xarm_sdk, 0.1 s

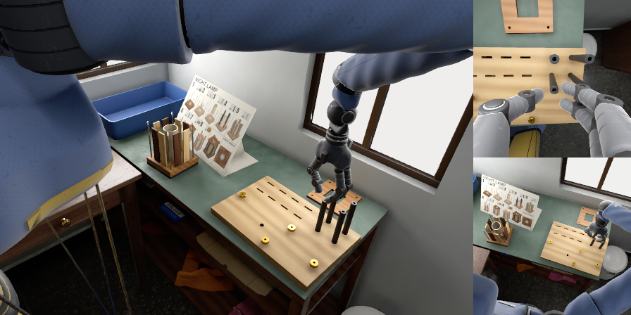R 665 -468 949, -2 -4 -100, -29 -96 4, 28, tips 0 -26 177, 15 24 178, -15 24 178. Camera -178 -670 1611, 70 44 -56, 56 -83 5
arm.set_servo_cartesian([665.3, -468.3, 949.5, 177.5, 0.2, -16.8])
arm.set_gripper_position(154)
arm.move_thumb(0.0, -25.8, 176.5)
arm.move_index(15.2, 24.4, 178.3)
arm.move_middle(-15.2, 24.3, 178.3)

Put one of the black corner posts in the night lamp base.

arm.set_servo_cartesian([664.1, -468.9, 940.0, 177.6, 0.2, -16.7])
arm.move_thumb(0.0, -25.9, 176.5)
arm.move_middle(-15.2, 24.3, 178.2)
